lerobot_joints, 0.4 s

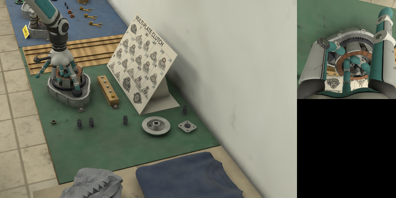R joints -38 38 106 0 36 -6, 467 322 889, 1 0 -100, 71 71 0, 21, tips 0 -19 133, 101 -33 139, 9 16 133, -9 15 132, -94 -30 143. Torso joints 724. Base. Camera 200 -1163 1859, 34 74 -58, 92 -38 6
{"j1.pos": -38.4, "j2.pos": 37.8, "j3.pos": 106.2, "j4.pos": -0.4, "j5.pos": 35.7, "j6.pos": -6.3, "grip.pos": 13, "thumb_x.pos": 0.0, "thumb_y.pos": -19.3, "thumb_z.pos": 133.0, "index_x.pos": 101.2, "index_y.pos": -33.0, "index_z.pos": 139.1, "middle_x.pos": 9.5, "middle_y.pos": 15.6, "middle_z.pos": 132.5, "ring_x.pos": -9.4, "ring_y.pos": 14.6, "ring_z.pos": 132.4, "little_x.pos": -93.8, "little_y.pos": -30.5, "little_z.pos": 142.6, "t1.pos": 724.5, "forward.pos": 0.0, "left.pos": 0.0, "turn_left.pos": 0.0}

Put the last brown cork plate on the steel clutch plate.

{"j1.pos": -38.4, "j2.pos": 37.8, "j3.pos": 106.3, "j4.pos": -0.4, "j5.pos": 35.6, "j6.pos": -6.3, "grip.pos": 11, "thumb_x.pos": 0.0, "thumb_y.pos": -18.3, "thumb_z.pos": 132.0, "index_x.pos": 102.3, "index_y.pos": -33.4, "index_z.pos": 138.5, "middle_x.pos": 9.5, "middle_y.pos": 14.6, "middle_z.pos": 131.5, "ring_x.pos": -9.4, "ring_y.pos": 13.6, "ring_z.pos": 132.4, "little_x.pos": -93.4, "little_y.pos": -30.4, "little_z.pos": 142.8, "t1.pos": 724.5, "forward.pos": 0.0, "left.pos": 0.0, "turn_left.pos": 0.0}
